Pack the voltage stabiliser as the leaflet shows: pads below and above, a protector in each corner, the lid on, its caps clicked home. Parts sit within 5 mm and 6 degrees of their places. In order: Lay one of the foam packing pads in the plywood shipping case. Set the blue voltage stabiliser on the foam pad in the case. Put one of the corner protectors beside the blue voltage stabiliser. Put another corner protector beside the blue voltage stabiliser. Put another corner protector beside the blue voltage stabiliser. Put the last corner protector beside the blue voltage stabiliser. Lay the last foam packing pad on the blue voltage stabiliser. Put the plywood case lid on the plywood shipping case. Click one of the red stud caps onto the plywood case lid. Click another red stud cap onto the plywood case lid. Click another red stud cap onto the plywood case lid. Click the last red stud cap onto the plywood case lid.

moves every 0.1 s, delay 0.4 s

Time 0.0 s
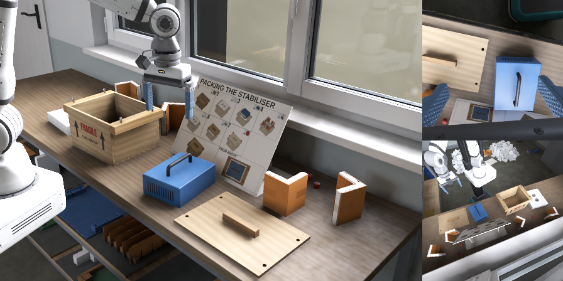C526 R474611511500600500412500547110e388520504

hold
B500500504
B499500513
B497500528
B496500546
R499500501 B495500562
B494500577
R500500501 B492500590
B492500601
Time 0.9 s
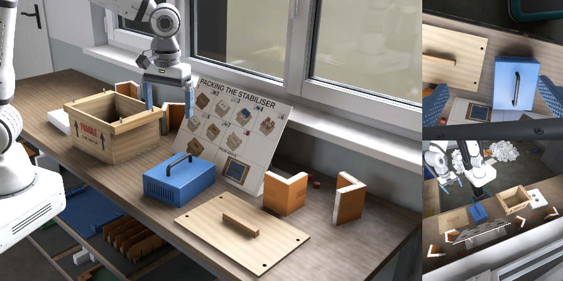C526 R474611513500600500410500544110e387520504

R500500501 B492501607
B492500611
R500500500500499500500 B492500613
B494501610
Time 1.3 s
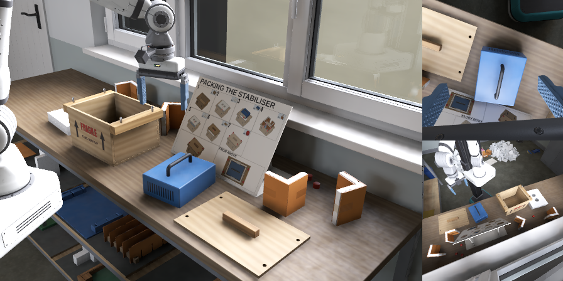C526 R468611528500600500405500530110e383520506

B495500602
B494498590
B496501574
B498502557
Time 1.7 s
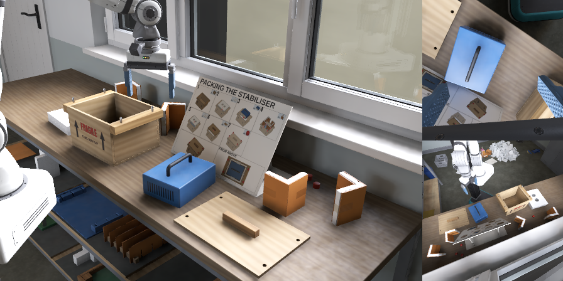C526 R455611548500600500400500508110e377520508

R499500502 B497500539
B499500528
R501500499500501500500 B505501527
B511501539
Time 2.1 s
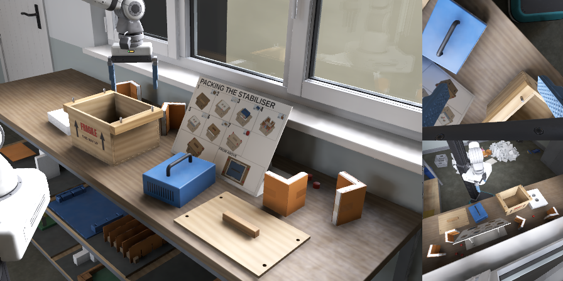C526 R441611563501600500400501490110e373520509

B518501553
B523501568
B526502580
R499500501 B527501588
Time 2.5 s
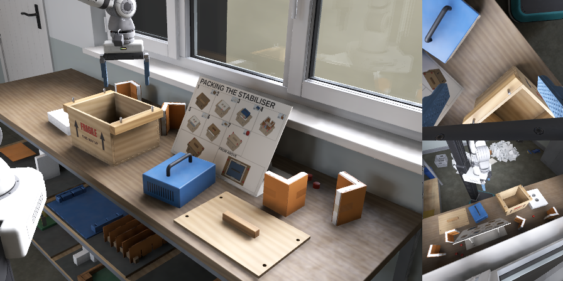C526 R436611569501600500401501484110e371520512

R501500499 B528503592
B526503587
B519500576
R507500496 B516504559
